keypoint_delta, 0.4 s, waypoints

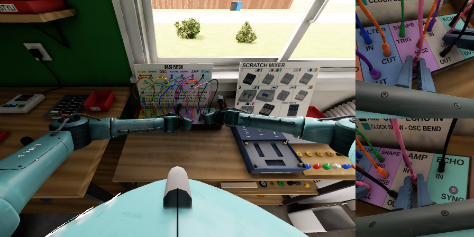R 152 486 497, -34 61 72, 90 0 43, 9. L 51 486 463, 39 61 69, 87 0 -49, 9. Base. Head 0 46. Camera 559, 0 72 70, 100 0 0

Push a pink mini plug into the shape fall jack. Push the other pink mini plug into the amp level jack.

R501499500489500495508500504 L500500499511500494485500509 B500500500 E500500
